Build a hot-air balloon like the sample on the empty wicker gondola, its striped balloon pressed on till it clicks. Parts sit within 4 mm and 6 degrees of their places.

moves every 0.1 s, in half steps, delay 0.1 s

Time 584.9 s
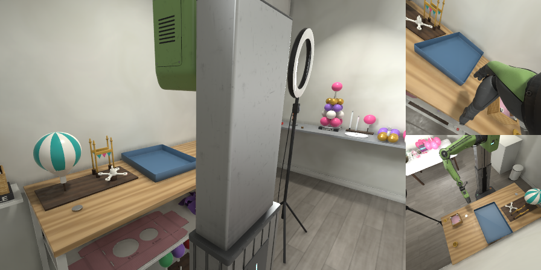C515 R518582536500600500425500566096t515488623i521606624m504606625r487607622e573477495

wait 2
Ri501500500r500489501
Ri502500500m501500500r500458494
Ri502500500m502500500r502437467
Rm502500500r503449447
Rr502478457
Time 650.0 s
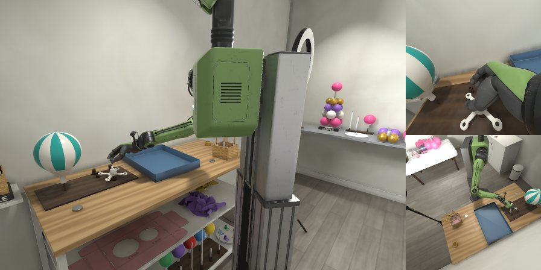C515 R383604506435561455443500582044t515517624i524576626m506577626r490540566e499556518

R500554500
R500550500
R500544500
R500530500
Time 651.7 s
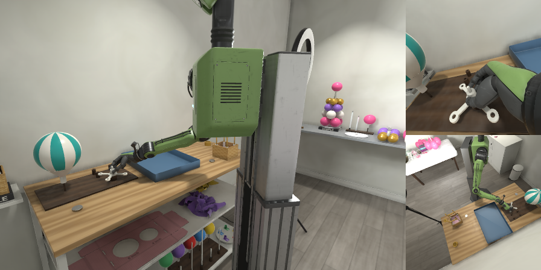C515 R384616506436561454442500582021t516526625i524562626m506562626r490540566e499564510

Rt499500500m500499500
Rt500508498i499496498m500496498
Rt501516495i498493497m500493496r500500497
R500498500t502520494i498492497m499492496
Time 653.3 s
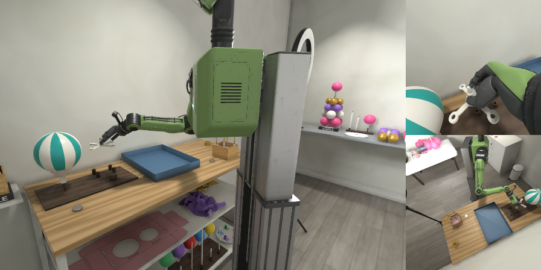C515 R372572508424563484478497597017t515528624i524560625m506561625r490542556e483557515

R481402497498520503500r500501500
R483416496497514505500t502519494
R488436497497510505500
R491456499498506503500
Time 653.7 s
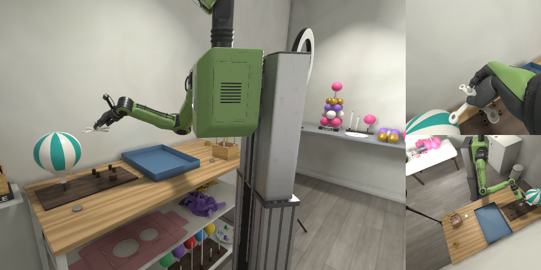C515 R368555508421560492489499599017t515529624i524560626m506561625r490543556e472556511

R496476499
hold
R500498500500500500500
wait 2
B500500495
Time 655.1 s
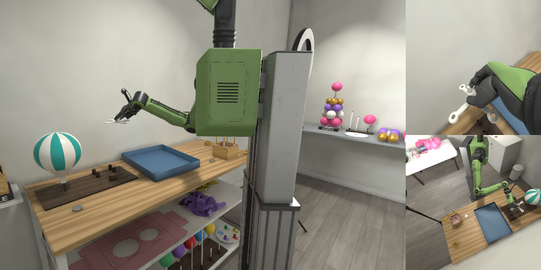C515 R392552538421560510511499599017t515529624i524560626m506561625r490543556e496556521

B494500422
B493500418
B493501415
B493501413
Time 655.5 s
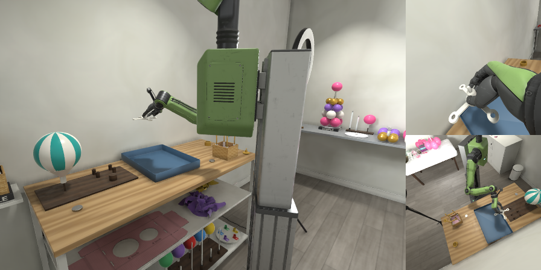C515 R425552565425560527533499594017t515529624i524560626m506561625r490543556e524556525

R503500499500502500500 B493501414
B493501416
B493500418
B494500422
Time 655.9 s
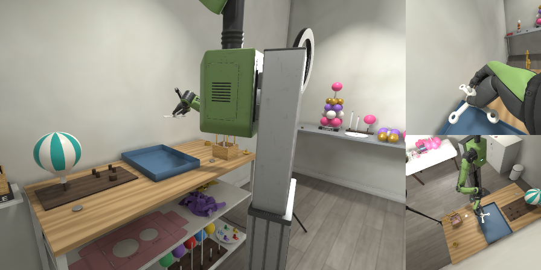C515 R468552584434560545555499583017t515529624i524560626m506561625r490543556e554556522

B494500427
R498498499 B495500434
B495500441
R498498499500500500500 B496500450
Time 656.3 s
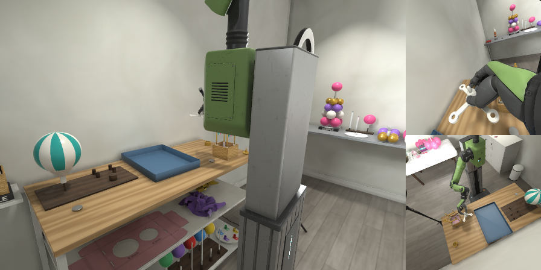C515 R506552593444560557571499571017t515529624i524560626m506561625r490543556e576556515

B496500459
R497498501 B497500469
B498500479
R497500501 B499500489
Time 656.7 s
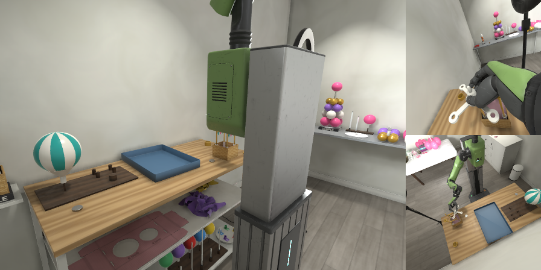C515 R527551594450560563578499562017t515529624i524560626m506561625r490543556e586556509

R496500499
Ri498489496
hold
hold
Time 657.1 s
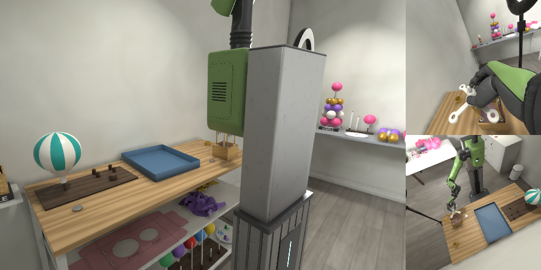C515 R529552594451560563579499561017t515529624i524560626m506561625r490543556e587556509

hold
R511504509501500496500
R522508521502502494500
R532512535502504494500
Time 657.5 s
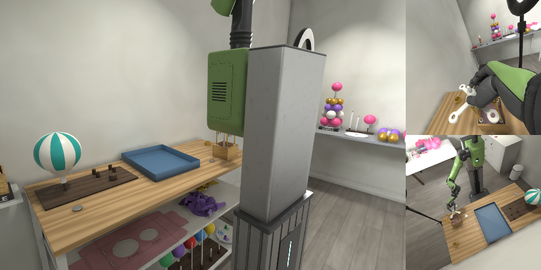C515 R531552596453561564579497561017t515529624i524560626m506561625r490543556e588555509

R537514543501506496500
R538516544502506497500
R535516537
R525520524501502498500
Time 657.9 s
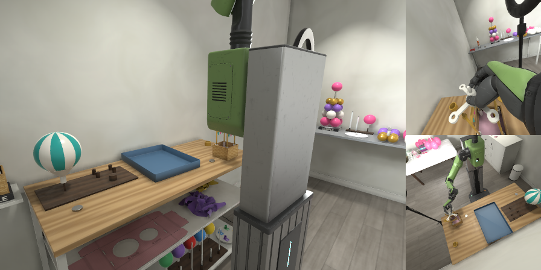C515 R538556604457561566581494558017t515529624i524560626m506561625r490543556e590553510

R515520514
R506512506
R502504501
hold
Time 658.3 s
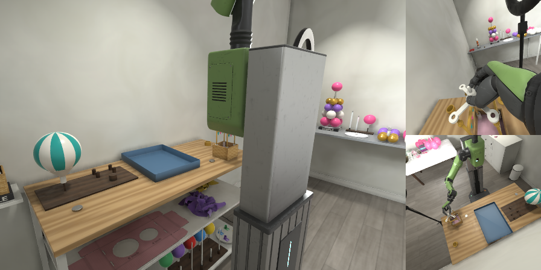C515 R540559606457562566581494558017t515529624i524560626m506561625r490543556e591553510

hold
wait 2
R500508500
R503514499497500501500
R503518499
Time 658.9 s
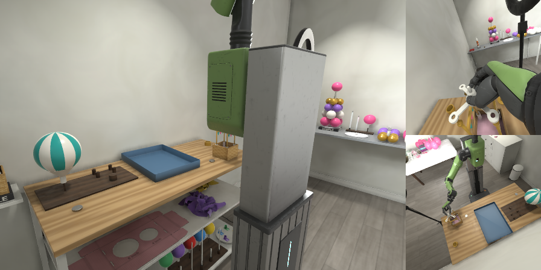C515 R541560606457562566581495558017t515529624i524560626m506561625r490543556e591553509

R500518500
R500518500499498502500
R500518500
R500518500499500502500
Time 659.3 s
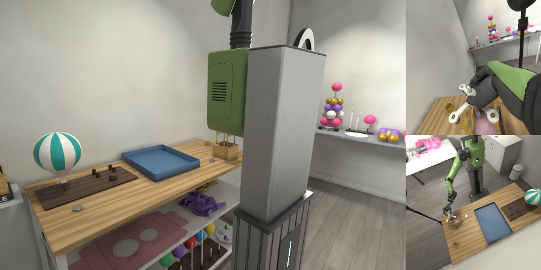C515 R541564606456562565581496559017t515529624i524560626m506561625r490543556e592554508

R500518500497500501500
R500512500
hold
hold
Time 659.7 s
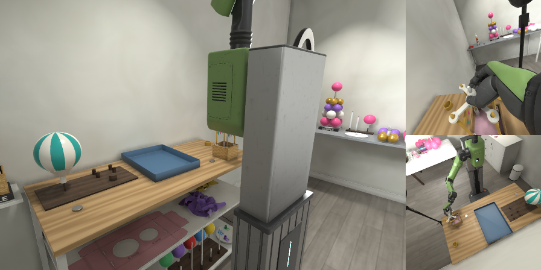C515 R541566606456563564581497559017t515528624i524560626m506561625r490543556e591554508

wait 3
R500502500
hold
hold
Rt501510497i499494498m500496498
R499500502t499500500i500499500m500499500
Rt500499500i500502500m500502500
Rt500498500i500503500m500503500
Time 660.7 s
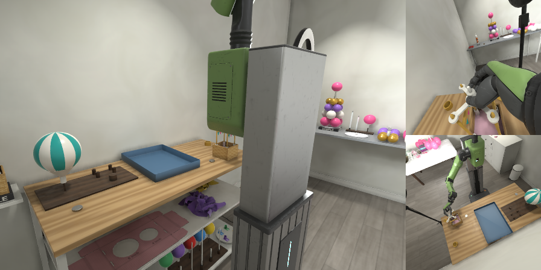C515 R541566606456563564581497559020t515526624i525561626m506562626r490543556e591555508

Rt500497500i500504500m500504500
Rt500493500i500511500m500509500r500499502
Rt500488500i499516500m500514500r500498506
Rt500492500i499513500m500512500r500497507
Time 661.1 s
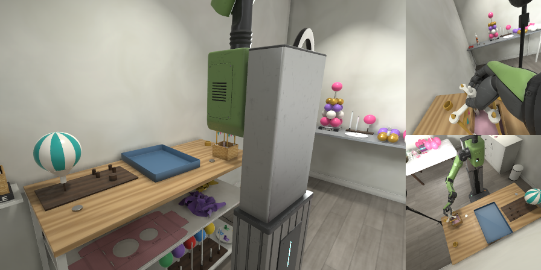C515 R541567606456563564581497559037t515520624i524572626m506571625r490542558e591555508

Rr500498506
Ri500501500r500499504
Rr500500503
hold
hold
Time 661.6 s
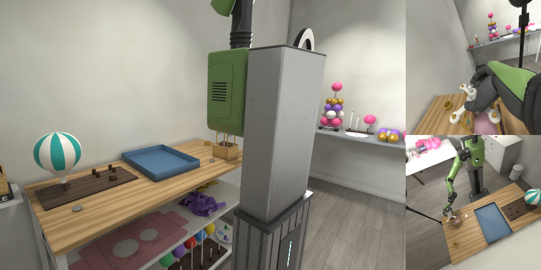C515 R541566606456563564581497559048t515515624i524578626m506578625r490540566e591555508

hold
R500498500
R500496500
R500488500
R498478499503502499500
R497460498504502498500
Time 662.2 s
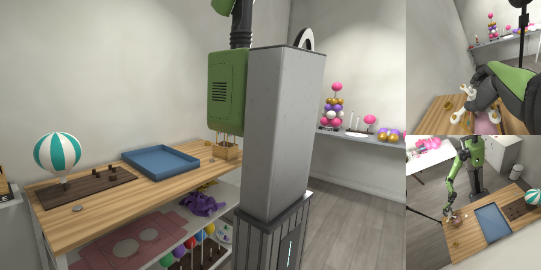C515 R541565607456563564581497558048t515515624i524578626m506578625r490540566e591554509

R494440498508500495500
R477434499509492494500
R450448501510478492500
R425478494508468491500
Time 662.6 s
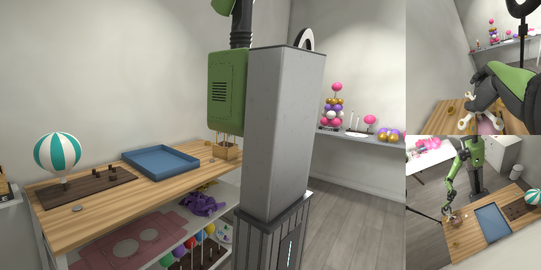C515 R538554606456561566579491561048t515515624i524578626m506578625r490540566e589552511

R407512485504464493500
R401536476502464497500
R403548470501466498500
R411552471500470500500
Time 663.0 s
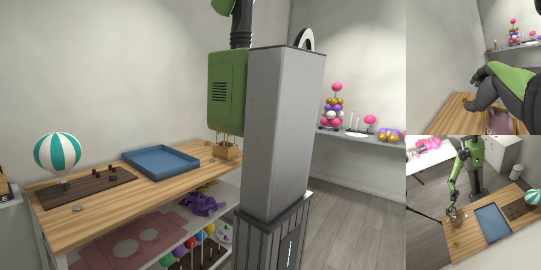C515 R519556603444561555561486578048t515515624i524578626m506578625r490540566e579561508

R425556472500476500500
R442550479499482502500
R459542485499488502500
R475528491499492502500
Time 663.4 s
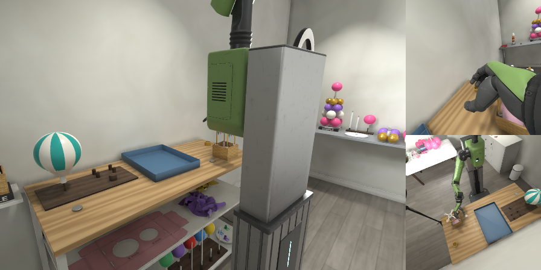C515 R504567598435561545548486587048t515515624i524578626m506578625r490540566e572567503

hold
hold
hold
B500500502
B501500510
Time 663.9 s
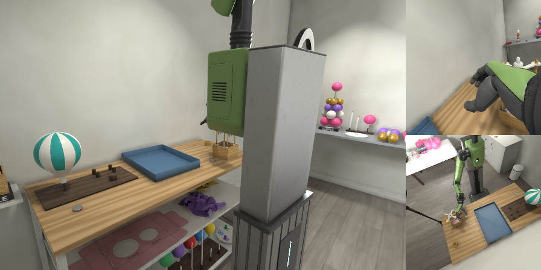C515 R502569597434561544546487588048t515515624i524578626m506578625r490540566e571568503

B501500522
R496500499 B502500534
B503500545
R496500499 B504500555
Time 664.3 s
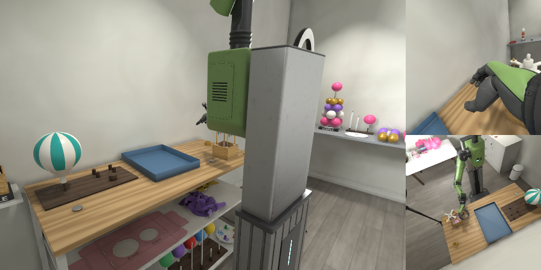C515 R489569594431561539540487591048t515515624i524578626m506578625r490540566e562568506

B504500564
B505500571
R498498499 B505500576
R497498498 B505500580
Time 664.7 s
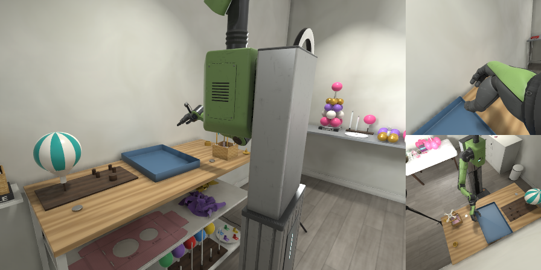C515 R454569584425561525522487597048t515515624i524578626m506578625r490540566e541568511

B505500583
B506500584
B506500582
B505500579
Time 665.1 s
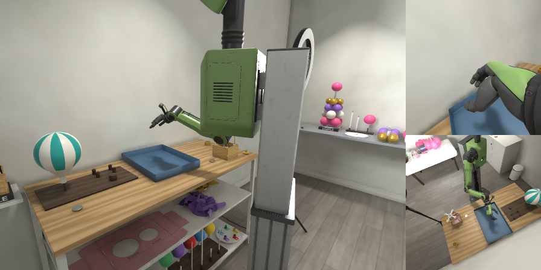C515 R413569561421561507499487599048t515515624i524578626m506578625r490540566e515568510

B505500574
B505500569
B504500561
B503500551
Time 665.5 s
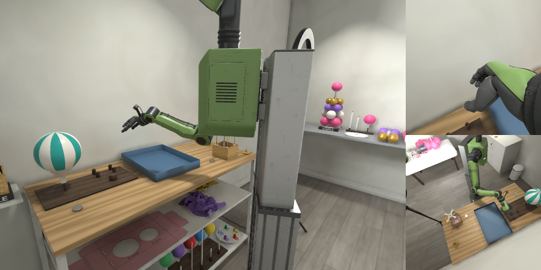C515 R383569534421561491478487597048t515515624i524578626m506578625r490540566e494568506

R502500501 B503500540
R503500502 B502500529
R503500502 B501500518
hold
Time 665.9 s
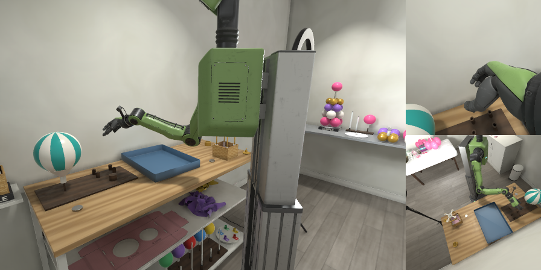C515 R370569518423561482468487594048t515515624i524578626m506578625r490540566e486568502

R503500502
hold
hold
hold
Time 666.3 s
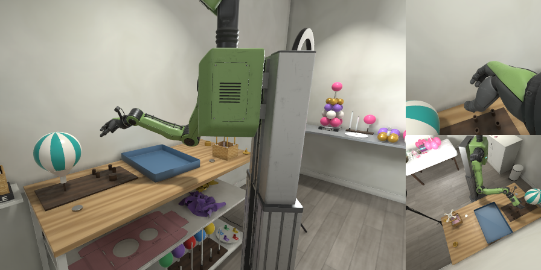C515 R370569517423561482468487594048t515515624i524578626m506578625r490540566e486568503

R493516488497498501500
R486536477494494501500
R478556464493490503500
R472568458491488503500
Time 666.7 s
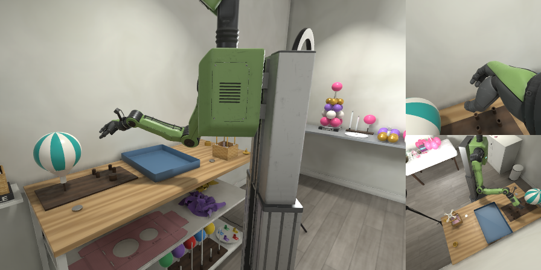C515 R368574514423560478465489593048t515515624i524578626m506578625r490540566e485571498

R471578450490488505500
R469582444488488507500
R471586443488488507500
R470586440488490507500
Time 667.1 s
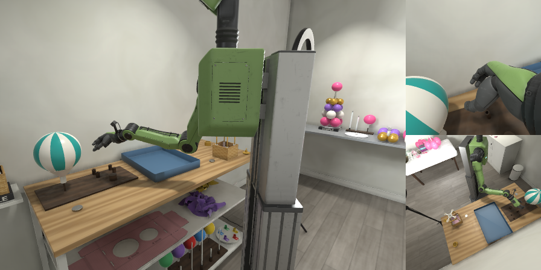C515 R362590503423555468458494590048t515515624i524578626m506578625r490540566e482575488

R470584440490490508500
R473580439492490509500
R476570446493492507500
R476556453495494504500
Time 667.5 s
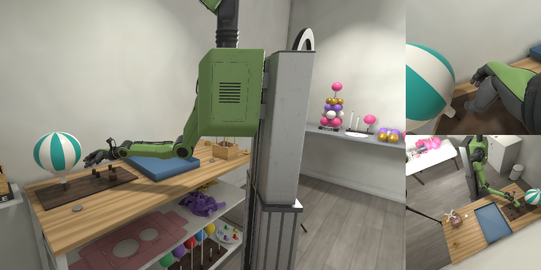C515 R356607491423548458451497587048t515515624i524578626m506578625r490540566e476576477

R479538467496496502500
R484524477497498501500
R490510489
hold
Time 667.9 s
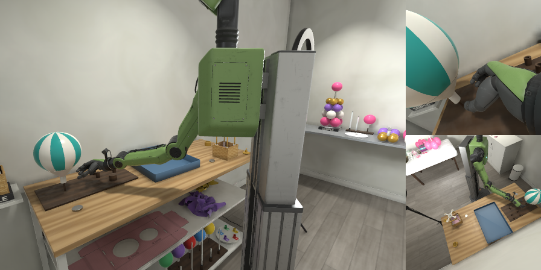C515 R352614484423546455449499586048t515515624i524578626m506578625r490540566e471574473

hold
hold
R486500488500498500500
R472500477
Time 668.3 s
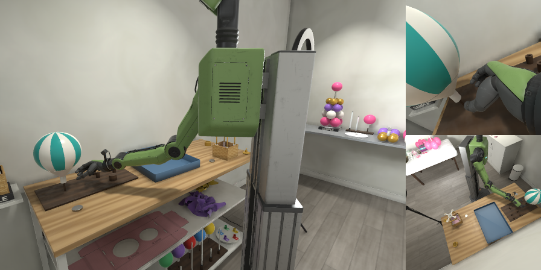C515 R351615483423546455449499586048t515515624i524578626m506578625r490540566e470574473

R460498469500496500500
R459500471
R466500478498498499500
R475500484
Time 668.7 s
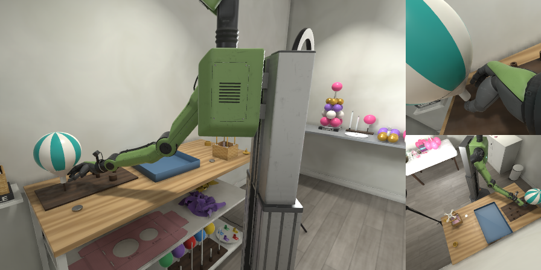C515 R343614478424545453447499585048t515515624i524578626m506578625r490540566e460568469

R483500489
R487498491
R490500493500500500500
R492498495
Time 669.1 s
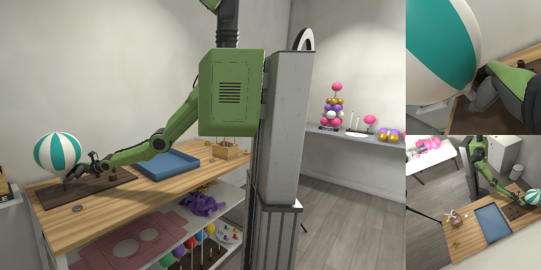C515 R340614476425545452447500585048t515515624i524578626m506578625r490540566e456564468

hold
R499500497
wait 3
R500500500
Rt500505500i500494500m500495500
hold
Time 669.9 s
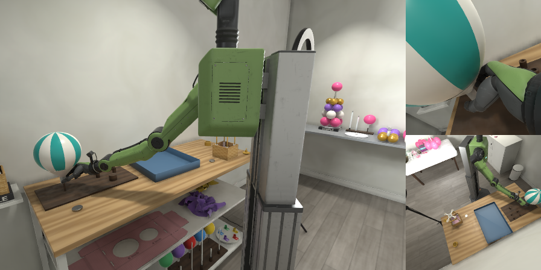C515 R340614475425545452447500585047t515515624i524578626m506578625r490540566e455564468

Rt500505500i500494500m500495500
Rt500504500i500493500m500495500
Rt500504500i500493500m500495500
Rt500504500i500493500m500495500
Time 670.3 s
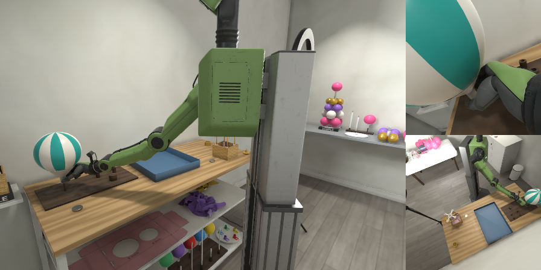C515 R340614475425545452447500585033t515521624i524569626m506571626r490540566e455564468

Rt500504500i500493500m500495500
Rt500504500i500493500m500495500
Rt500504500i500493499m500495500
Rt500505500i500498499m500494500
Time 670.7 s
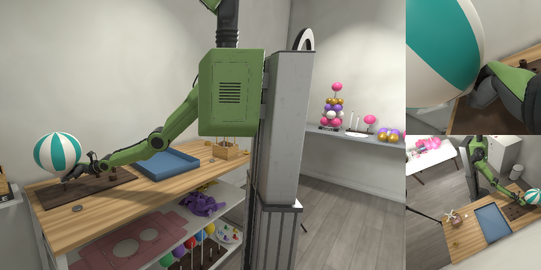C515 R340614475425545452447500585022t515526624i524562626m506565626r490540566e455564468

Rt499500500m500494500
Rt500506499i499494499m500498499
Rt501516495i498488497m500494496r500500498
Rt503527491i497484495m499489494r500500497
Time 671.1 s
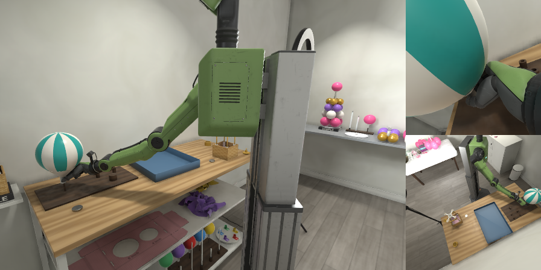C515 R340614475425545452447500585020t515527625i525561626m506562626r490540566e455564468

R501496498t503529489i496483493m499487494
R500490500i496482493r500500497
R500480500t504528490r500500497
R500470500
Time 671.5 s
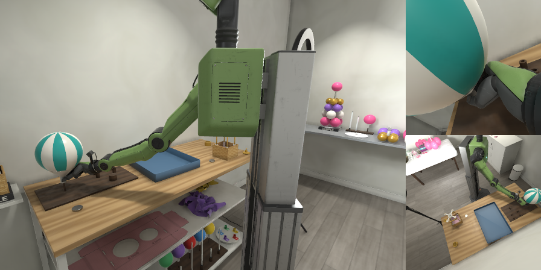C515 R339613475425545452447500585017t514529624i524560626m506561625r490540562e456565468

R501468498r500501497
R500470500
R500478500
R500490500r500501497
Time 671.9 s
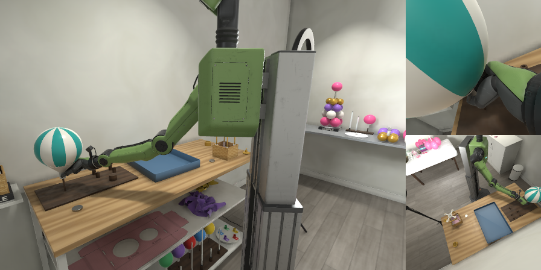C515 R339607475425545452447500585017t514528624i524560626m506561625r490541559e459568468

hold
hold
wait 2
R499498497
hold
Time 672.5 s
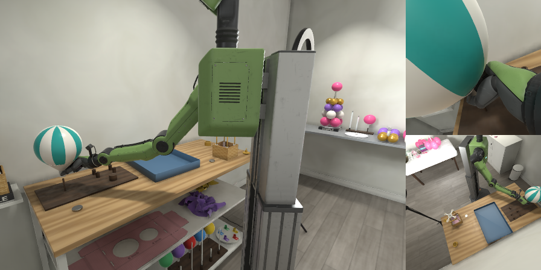C515 R340606475425545452447500585017t514528624i524560626m506561625r490542556e459568468

hold
hold
B498500497
B493500487
B485500473
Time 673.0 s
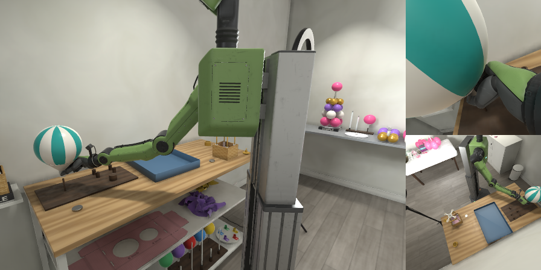C515 R341607477424545453448500585017t514528624i524560626m506561625r490542556e461568469

R505496503t505529489r500501500 B477501457
B470502444
R507496504 B465502433
B461503428
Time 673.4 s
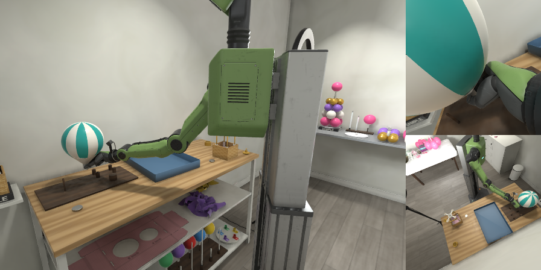C515 R364606504418545465461500592017t515528624i524560626m506560625r490543556e481568478

B458503424
B457503422
R503498499 B458503424
B461503428
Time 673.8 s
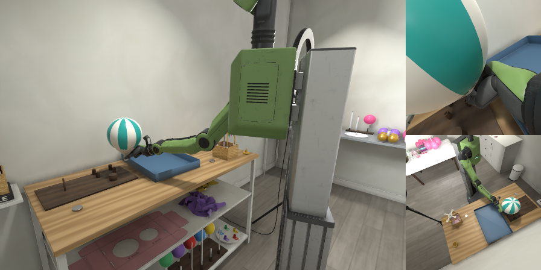C515 R406606535412545484482500598017t515529624i524560626m506560625r490543556e514568484

B465502436
R496502499 B471502447
B478501460
R496502499 B486501474
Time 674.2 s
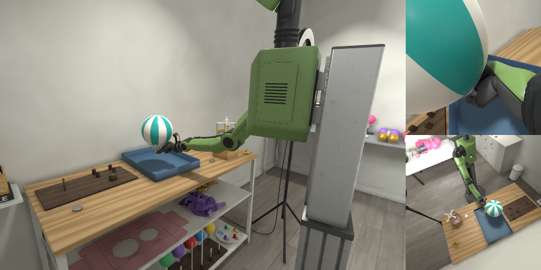C515 R440606552411545498498500600017t515529624i524560626m506560625r490543556e538568485

B493501489
R494502498
Ri496482493m500489496
hold
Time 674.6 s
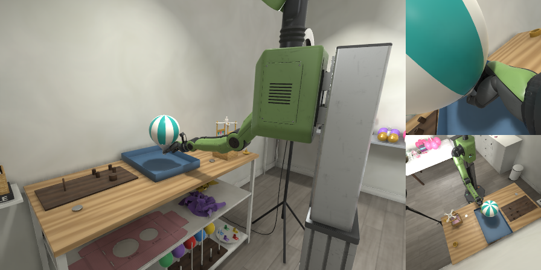C515 R443606553411545500500500600017t515529624i524560626m506560625r490543556e541568484

hold
hold
R500498500500500500500 B500500500
R498490499e500490500
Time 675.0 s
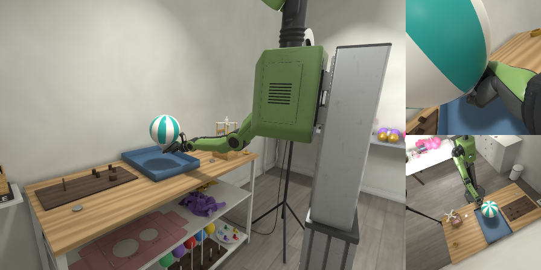C515 R443606554411545500500500600017t515528624i523560626m507560625r490543556e541568484

R498478499e500478500
R501464498e500464500
R501454498e501458498
R500444500e503456499
